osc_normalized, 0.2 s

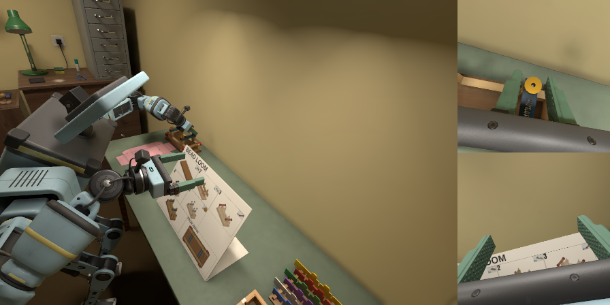R 505 -313 383, 94 35 -7, 35 -94 -3, 110. L 590 378 118, 61 33 -72, 48 -88 0, 32. Base. Camera 459 -808 770, 25 80 -55, 97 -23 11

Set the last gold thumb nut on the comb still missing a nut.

[0.000, 0.000, 0.000, 0.000, 0.000, 0.000, -1.00, 0.000, 0.000, 0.000, 0.000, 0.000, 0.000, 0.39, 0.000, 0.000, 0.000]
